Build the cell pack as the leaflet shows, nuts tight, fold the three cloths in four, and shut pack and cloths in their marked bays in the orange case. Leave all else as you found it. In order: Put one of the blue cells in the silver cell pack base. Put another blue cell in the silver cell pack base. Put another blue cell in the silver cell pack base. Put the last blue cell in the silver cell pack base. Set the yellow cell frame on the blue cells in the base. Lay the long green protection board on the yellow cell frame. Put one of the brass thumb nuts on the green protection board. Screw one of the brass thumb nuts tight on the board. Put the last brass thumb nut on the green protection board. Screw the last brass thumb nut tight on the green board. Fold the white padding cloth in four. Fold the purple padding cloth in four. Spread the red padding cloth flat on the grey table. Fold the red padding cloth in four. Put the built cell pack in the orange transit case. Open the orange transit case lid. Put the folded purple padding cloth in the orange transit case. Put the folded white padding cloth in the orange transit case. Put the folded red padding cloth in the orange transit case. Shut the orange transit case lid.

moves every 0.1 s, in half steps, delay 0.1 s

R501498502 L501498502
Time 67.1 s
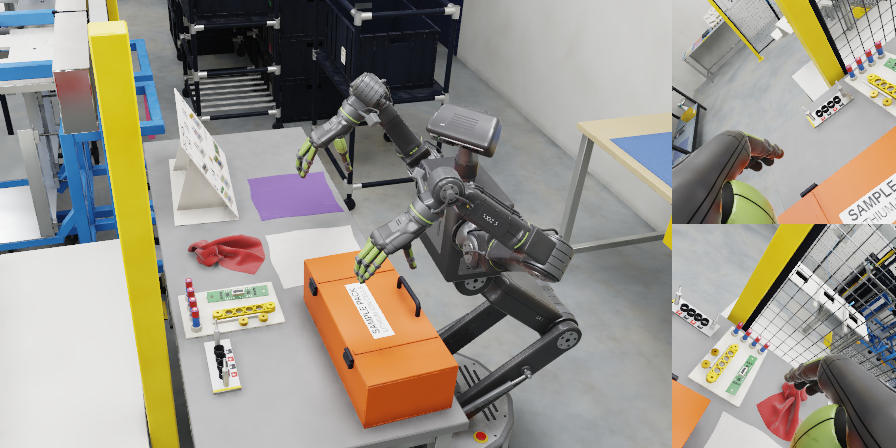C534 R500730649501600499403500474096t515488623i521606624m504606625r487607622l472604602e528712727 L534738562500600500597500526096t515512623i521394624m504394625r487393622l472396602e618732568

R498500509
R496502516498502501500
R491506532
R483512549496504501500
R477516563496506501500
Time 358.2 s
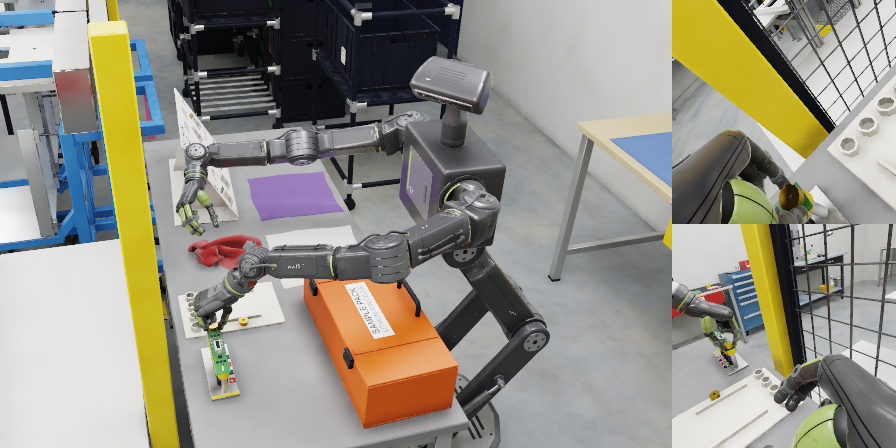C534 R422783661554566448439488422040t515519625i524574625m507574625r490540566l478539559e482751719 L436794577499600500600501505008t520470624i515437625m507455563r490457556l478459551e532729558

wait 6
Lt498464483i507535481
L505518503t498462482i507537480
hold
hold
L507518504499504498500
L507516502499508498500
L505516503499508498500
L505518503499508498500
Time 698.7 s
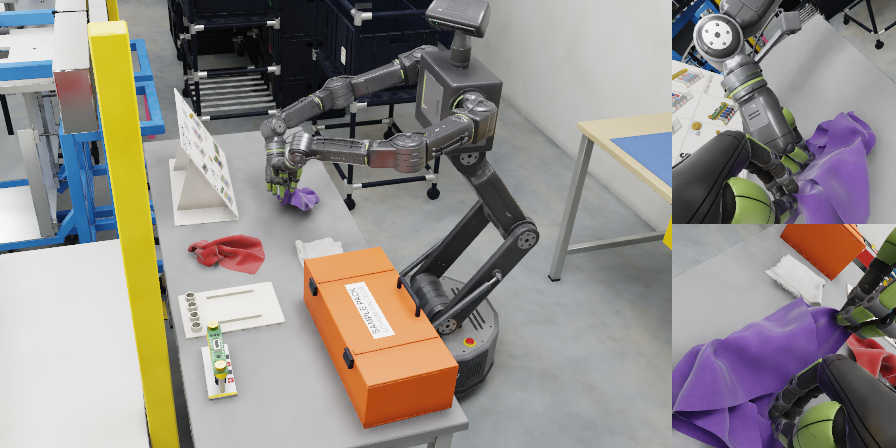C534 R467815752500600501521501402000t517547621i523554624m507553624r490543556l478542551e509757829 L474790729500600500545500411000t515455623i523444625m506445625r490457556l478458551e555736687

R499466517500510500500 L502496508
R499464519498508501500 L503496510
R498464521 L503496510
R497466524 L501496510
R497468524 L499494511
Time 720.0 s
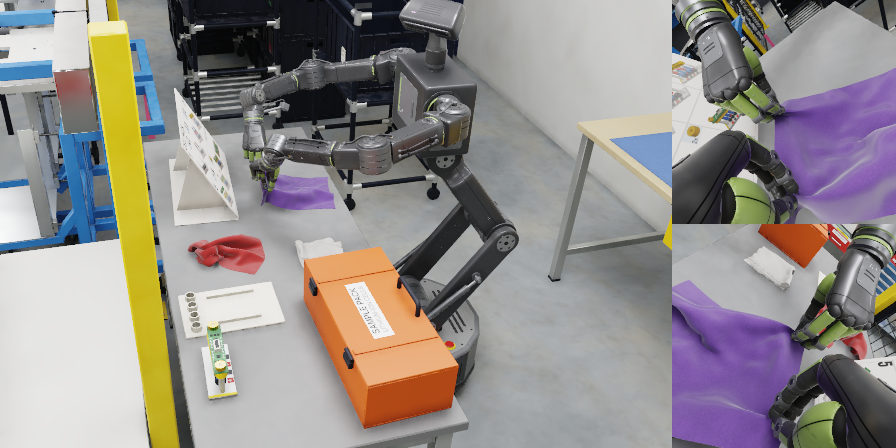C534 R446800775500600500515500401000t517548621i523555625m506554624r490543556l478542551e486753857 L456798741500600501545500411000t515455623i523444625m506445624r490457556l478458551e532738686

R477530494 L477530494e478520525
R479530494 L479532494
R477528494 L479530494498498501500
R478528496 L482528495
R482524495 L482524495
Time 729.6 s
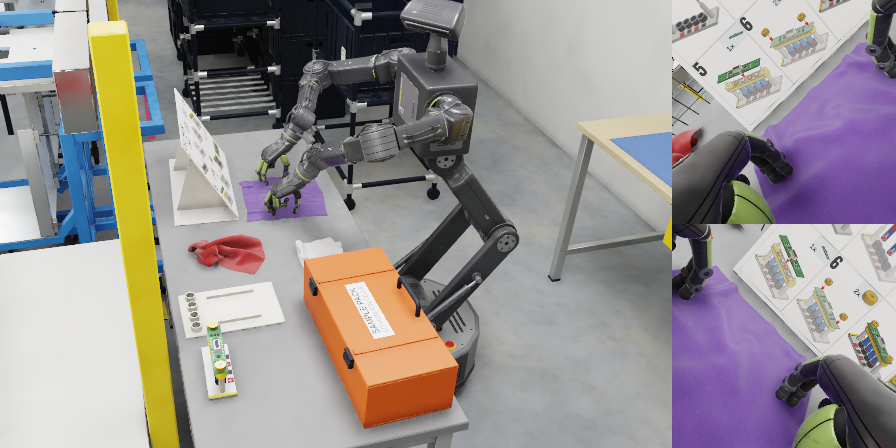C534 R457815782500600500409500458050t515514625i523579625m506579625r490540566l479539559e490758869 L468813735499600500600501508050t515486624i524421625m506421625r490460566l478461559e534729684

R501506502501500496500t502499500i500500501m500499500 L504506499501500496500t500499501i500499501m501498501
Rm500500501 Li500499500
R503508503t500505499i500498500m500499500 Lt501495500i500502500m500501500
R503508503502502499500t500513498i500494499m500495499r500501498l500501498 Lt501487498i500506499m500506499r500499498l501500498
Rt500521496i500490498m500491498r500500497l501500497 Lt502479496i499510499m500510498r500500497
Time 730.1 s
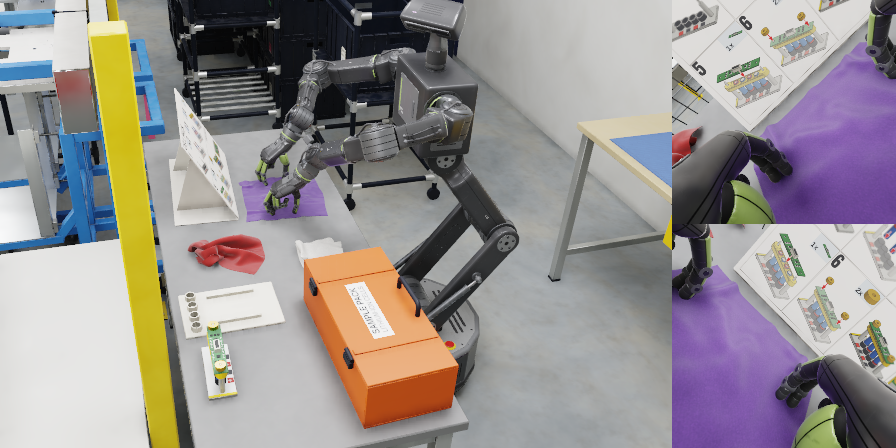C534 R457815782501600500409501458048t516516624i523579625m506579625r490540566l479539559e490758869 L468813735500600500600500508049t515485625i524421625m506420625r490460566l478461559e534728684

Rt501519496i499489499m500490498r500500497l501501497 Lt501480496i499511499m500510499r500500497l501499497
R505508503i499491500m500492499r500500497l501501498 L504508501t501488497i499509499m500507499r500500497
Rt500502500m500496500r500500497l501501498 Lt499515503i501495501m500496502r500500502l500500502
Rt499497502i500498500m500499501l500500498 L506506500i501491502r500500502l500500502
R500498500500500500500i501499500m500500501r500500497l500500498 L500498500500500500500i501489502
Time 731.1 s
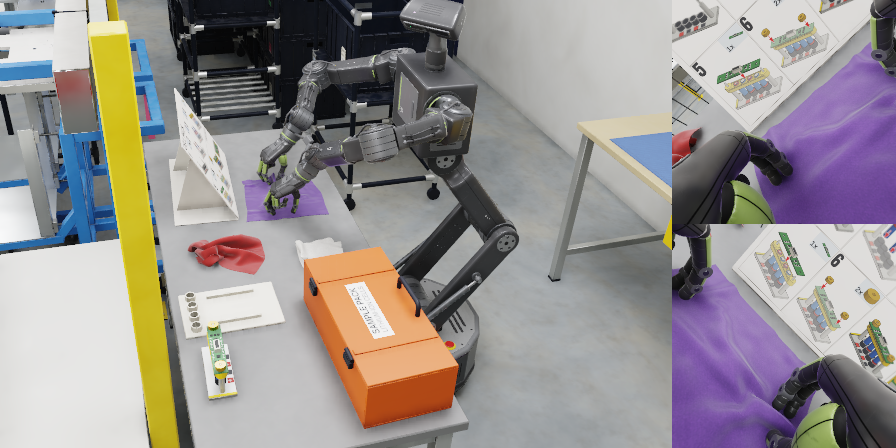C534 R457815782501600500409501459017t516533623i523565624m506566624r490541557l478541552e490758869 L467813735499600500600501508047t515484624i524421626m506423625r490460566l479461559e534729684

Rt500498501i500500501m500500501r500502500
Rr500501501l500500501 Lt500502500i500498500m500497500
R502500501t500497501i500501501m500501501r500500502
R502502501t500495501i500503501m500502501r500499504 Lt500502500
Rt499493501i500505501m500504501l500499503 L502502499i500499500
Rt500493500i501505500r500497504l501498506 L502504499
Rt500495500i501505500m500504500r500498504 L502506499i501500500
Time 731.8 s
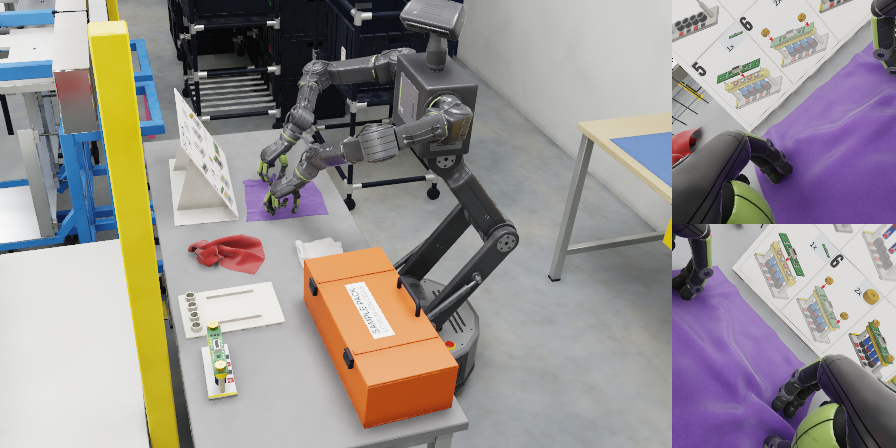C534 R457815782501600500409501459024t515527624i523566625m506567625r490541561l478541554e490758869 L467813735499600500600501508049t515485624i524420625m506421625r490460566l478461560e534729684

R500504500t500496500i501504500m500504500 Li501500500
R500504500t500499500i500503500l500500502 Li500501500m499498501
R501506502r500501502
Rt500499501m500502501
R502508501t500502500m500501500 L504508499t500499500m500499501
Rt501510498i500497499m500496499r500500499l500500499 Lt501496500i500502500m500501500
Rt501518496i499492499m500492498r500500497l500500497 Lt501487498i500506499m500505499r500500497l501500498
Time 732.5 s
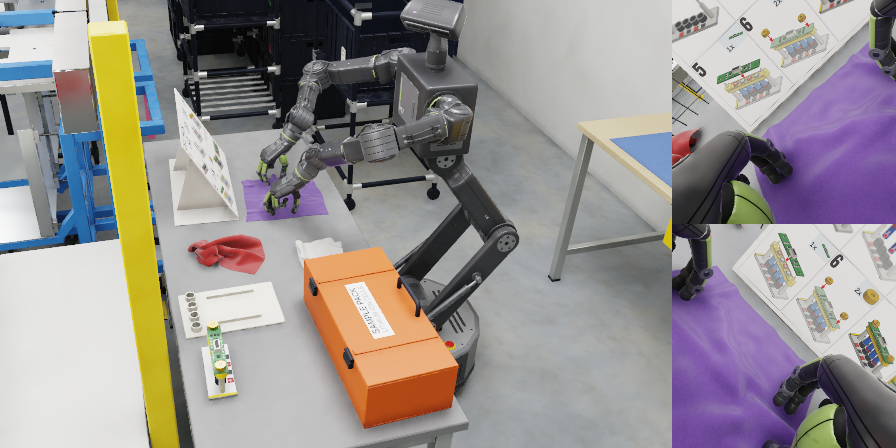C534 R457815782501600500409500459032t515524624i524571625m506570625r490540566l479539559e490758869 L467813735499600500600501508049t515485624i524421625m506421625r490460566l478461560e534729684

R501506502t502520494i499490498m500491497l501500497 Lt502479497i499510499m500510498
R502506501t501514496i499492499m500493498r500500497 L504506499t502479496i499511499m500510498r500500497l501500497
Rt501508498i499493499m500494499r500500497l501501498 Lt501485497i499510499m500509499r500500497l501500497
Ri500496500l500500498 L506506500t500494498i500508499m500506499r500500497
R505506503t500501500r500500497l500500498 Lt499501501i500504500m500503500r500500497l500500498
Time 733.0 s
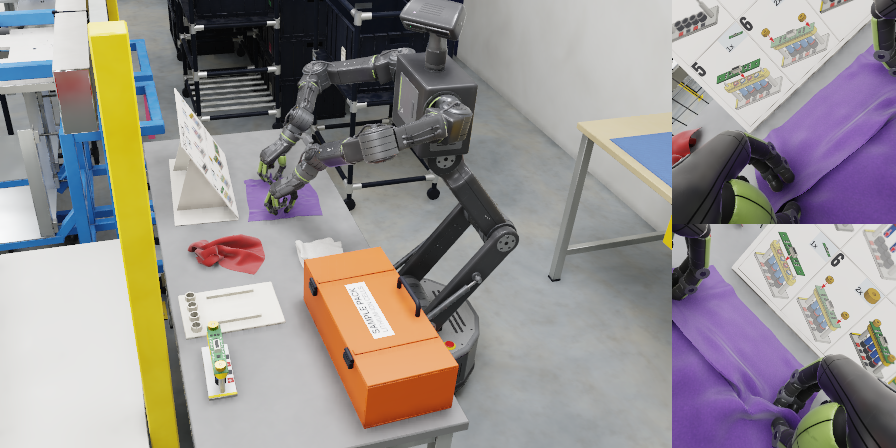C534 R456815782501600500409500459001t517544619i522560623m506560622r491540562l479540556e490758869 L467814735499600500600501508015t517463621i523432624m506432623r490460563l479461557e534729684

Rt499498502i501499501m500499501r499500497l500500498 Lt499505502i500501501m500500501r500500497l500500498
R502508501t499495502i500501501m500500501l500501498 Lt499506503i500499501l500500498
R502508501t499494502m500501501 L504506499t499505502
Rt499495501i500503501m500502501r500501500 L504508499t500505502i501498501m500499501r500499500
Rt499493502i501505502m500504502r500500503l501499502 Lt500507501i501496501m500497501r500499503l500500502
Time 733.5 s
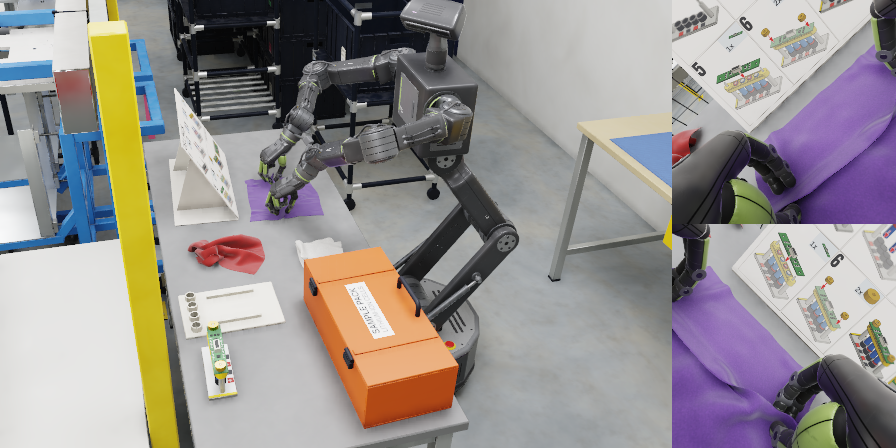C534 R456815782500600499409500459003t516540622i523558623m506558623r490540558l478541553e490758869 L467814735499600500600501508016t515466623i523436624m506435624r490460559l479461553e534729684

Rt499490503i501507502m500506502r500500504l500499503 Lt500511501i501493501m500494501r500500504l500499504
Rt499490502m500506502r500500507 Lt499511501i500493501m500494501r500502504l500500504
Rt500490502i501507502m500506502r500501504 L504506499t500510501i500492501m500494501r500501503l500500503
Rr500501503l500500502 Lt500507501i500495501m500497501r500500502
R503508503t500493502i501505502r500500502 Lt500505501i501496501l500500502
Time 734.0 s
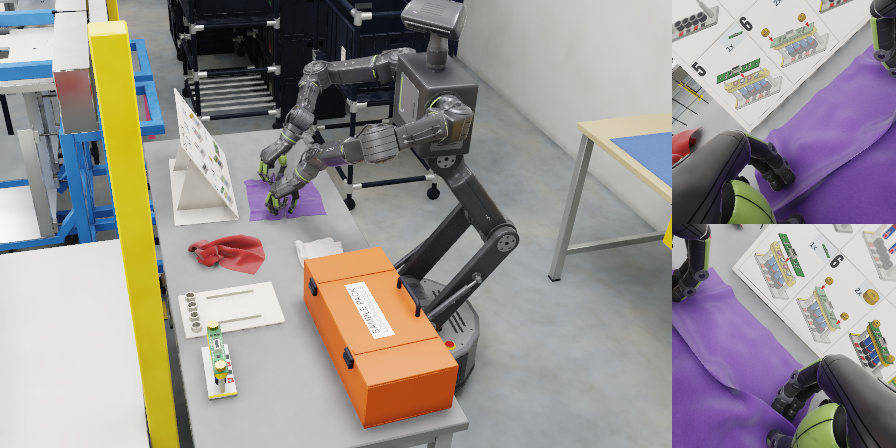C534 R457815782500600500409500459015t515533623i523562624m506563624r490540564l478540556e490758868 L467814735499600500600501508030t515476624i523431625m506430624r490461564l479460558e534729684

Rt500494502 Lt500500501r500499502
Rl501500502 Lt501490499i500503500m500503500r500499500l501500500
R502508501i501504501m500502501 Lt502482496i499507499m500507498r500500498l501500497
Rm500501501 Lt502479494i499510498m500509497r500500497
Rt500498501i501502501m500500501 L504506501t501489497i499507499m500506498r500500497
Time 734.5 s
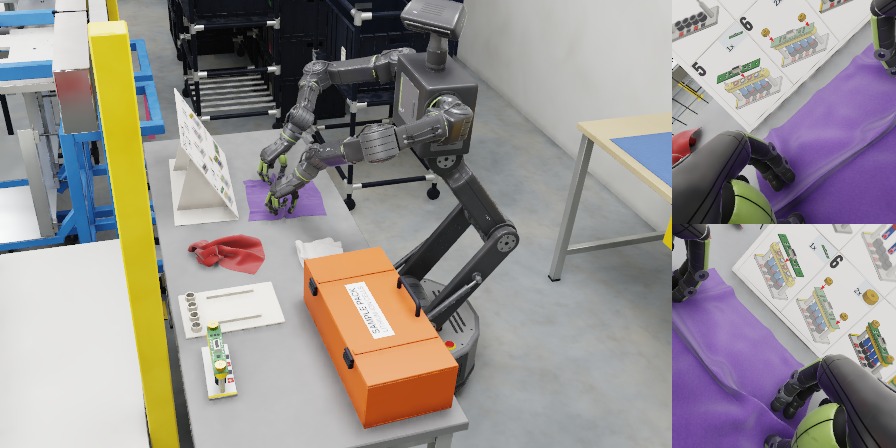C534 R457815782501600500409500459021t515529625i524564626m506565625r490540566l479539559e490758869 L467814735499600500600501508023t516470623i523431625m506432624r491460564l479460558e534729684

R503508503t500501500i500499500m500498500 Lt500499500i500502500m500502500r500500497l500500498
Rt500502500i500498500 Lt499505503m500499502
R505508503t500507498i499496499m500497499r500500499 L504506499t499506503i501498501
Rt501513496i499493498m500494498r500500497l500500498 Lt499511503i501495502m500497502r499500504l500501503
Rt502519494i499491497m500492497 Li501496502l500500502
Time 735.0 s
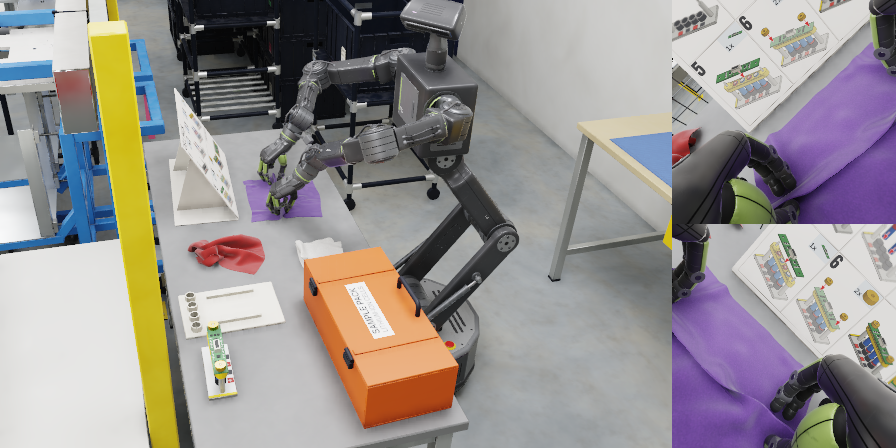C534 R457815782501600500409501459018t515530625i524563626m506564625r490540566l479540559e490758869 L467814735499600500600501508010t516463622i523438624m506437624r491460561l479460555e534729684

Rt502518493i499491497m499492496r500500497l500500497 Lt499508502i501495502m500498502r500499505l500500504
Rr500500497 Lt500499501i500498501m500500501r500499502
R502504501t501510496m500496498r500500497l501501498 Lt501490498i500502500m500503499r500499499l501500500
R501506502m500496499r500500497l501501498 Lt502483495i499506498m500507497r500500497l501500497
R501508502i499494498r500500497l500501498 L504508499t501487496m500506498
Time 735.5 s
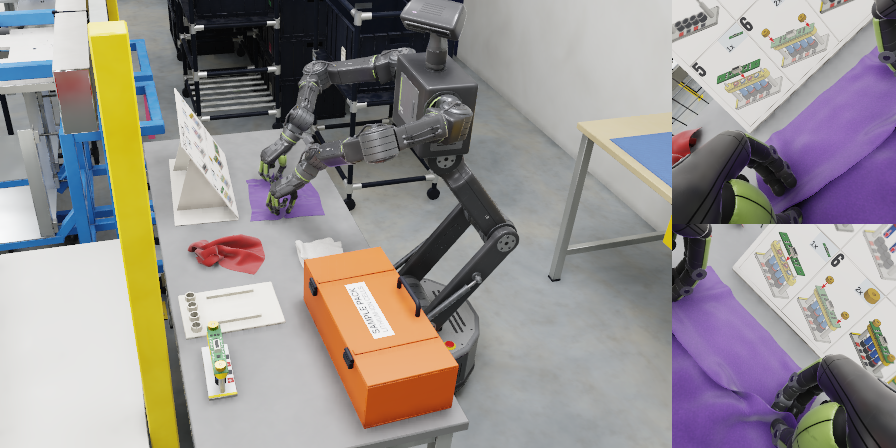C534 R457815782501600500409500459000t516543621i523557624m506557622r490540562l479540555e490758869 L467814735499600500600501508015t515467624i523436625m506436625r490460565l479461559e534729684

Rt501509497i499495499l500500498 Lt500497499i500502500m500502500r500500497l500500497
Rt500507498i499496499m500497499r500501497l500500498 Lt499504502i501498501m500499501r500500497
Rt501510497i499494499m500496499l500501498 Lt500499500i500500501m500501500l500500498
Lt500499500r500500497l500499498
Rt501512495i499493498m500495498r499501499l500501499 L504508501t501492498i500503500m500504499l500499498
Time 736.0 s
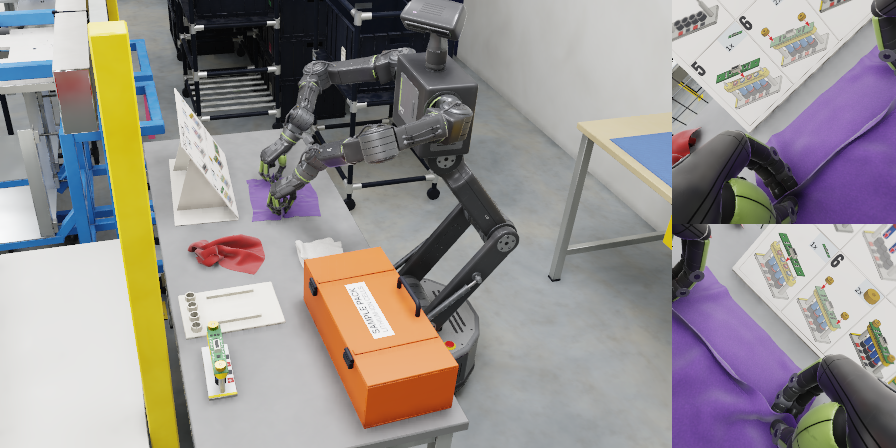C534 R457815782500600499409500459000t516543621i523556624m506556623r490541558l479541552e490758869 L467814735499600500600501508002t516458622i523441624m506441623r490460561l479461555e534729684

R503508503t501512496 Lt501493498i500504499r500499497l500499498
Rt501513495m500494498r500501499 Lt501489496i500505499m500506498l500499498
Ri499493498r500502499 Lt501488495i499506498
R502506501t501514494i499492497 L506506500m499507498r499499499l500499499
R502508501m500494497 Li499507498m499507497
Lt501487495r499499499
Lr500499499
R502506501 L504508499r500498499
hold
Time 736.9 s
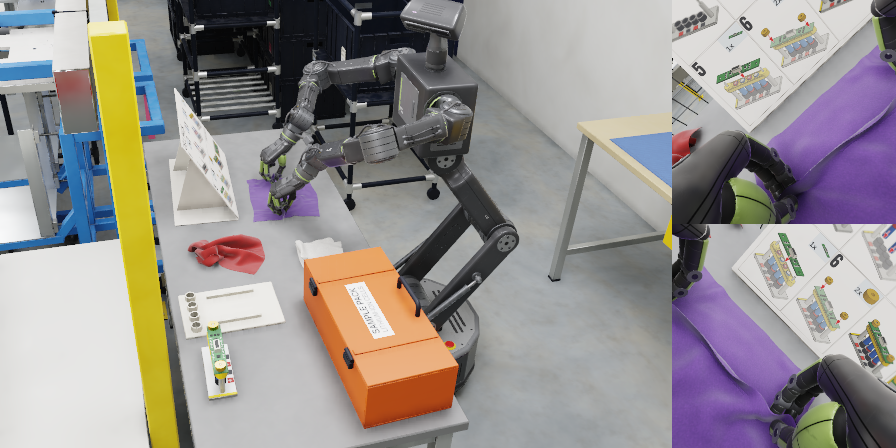C534 R457815782500600500409500459000t516542622i523555624m506555624r490543556l478542551e490758869 L467814735499600500600501508000t516457622i523442624m506443624r490458556l478458551e534729684

R502508501 Lm500507497
L504506501t501486494
hold
Li499508498
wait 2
R502506501
R502502501 L504502499m499507497
R500494500 L504494499t501485494
R498482501 L500480500
R496466499m499494497 L498466501m500507497
R494456500 L498456501i499509497
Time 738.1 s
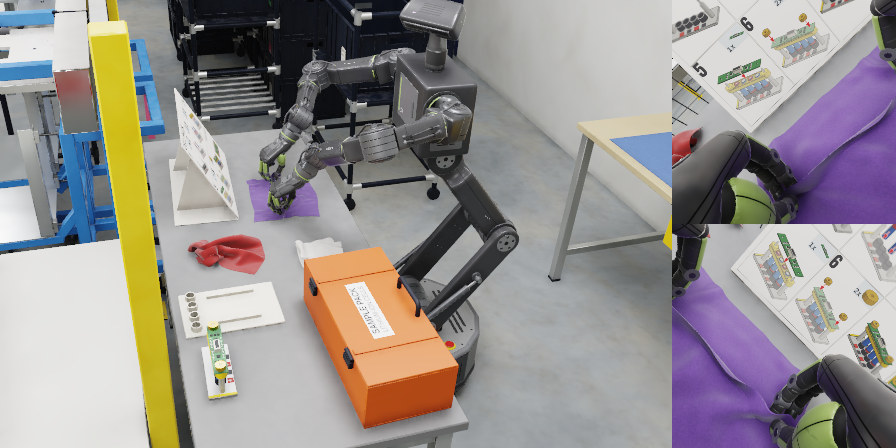C534 R456814782501600500409501459000t516543622i524555624m506555624r490543556l478542551e490758869 L467812735500600500600500508000t516457622i523442625m506444624r490457556l478458551e534728684

R491452498 L496452499
R486454496501498502500 L489452497499500498500e500466508
R482456495 L484454494t501484493i498509497
R477458494 L477456494
R475460493 L475460495
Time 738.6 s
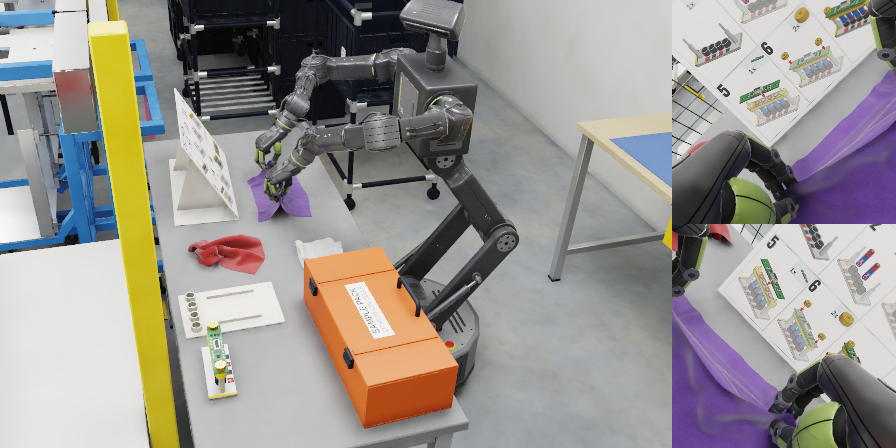C534 R452802781500600500409500458000t516543622i524556624m506554623r490543556l478542551e489752868 L464800734501600500600499508000t517457623i524442625m506444624r490457556l478458551e536720684

R475462493 L473460494
R475460493e492472488 L473460494m499507497
R475460493e492476481 L475462493
R475460493e494484481 L475462493
R475464495e495484483 L475462495
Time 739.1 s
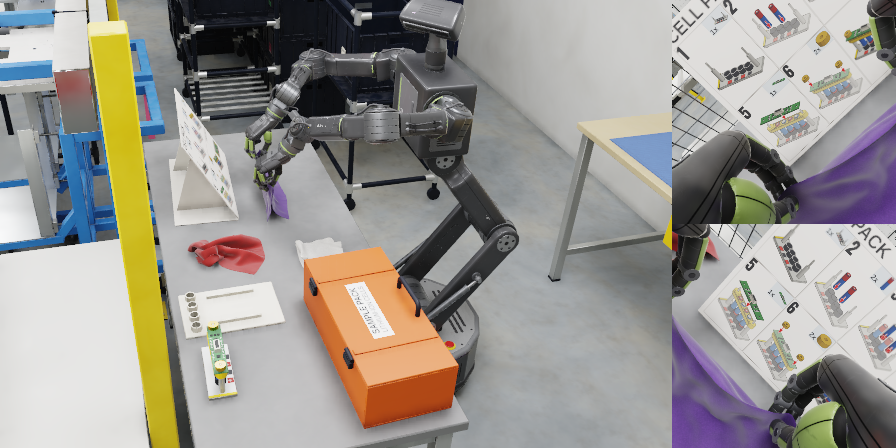C534 R445792779501600500409501458000t516543622i524556624m506554623r490543556l478542551e487746864 L457790732501600500600499508000t516457623i523442625m506444624r490457556l478458551e535716686

R480470496e495486485 L480470496
R486478496e496492487 L486478496
R493486498e497496490 L493484498
Re498498494
R501494502 L500494500
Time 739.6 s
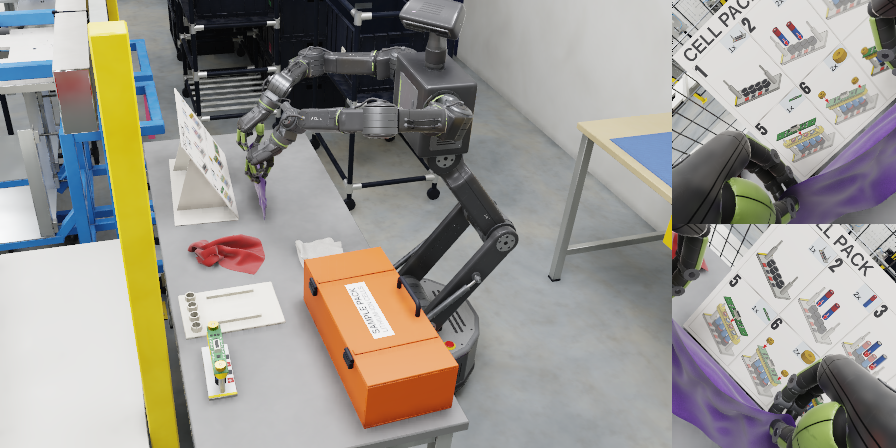C534 R440785777501600500409501458000t516543622i524556624m506554623r490543556l478542551e486743861 L451783731501600500600499508000t516457623i523442625m506444624r490457556l478458551e534713688

hold
hold
hold
hold
hold
